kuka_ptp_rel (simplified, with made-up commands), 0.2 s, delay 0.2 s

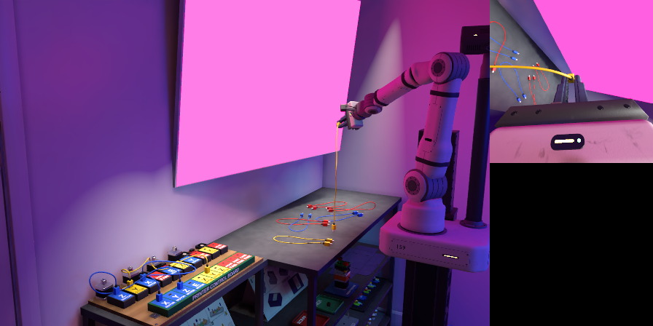R joints 122 -14 130 -69 -1 -15, -198 -414 479, -47 -77 -43, -32 -31 90, 11. Torso joints 557. Base. Camera 1683 295 654, -83 -53 -18, -54 84 0

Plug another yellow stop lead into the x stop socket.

PTP_REL {A1 0.11, A2 0.06, A3 -0.04, A4 -0.25, A5 -0.11, A6 0.23}
GRIP(0.0)
SET_base({forward 28.3, left 0.0, turn_left 0.00})
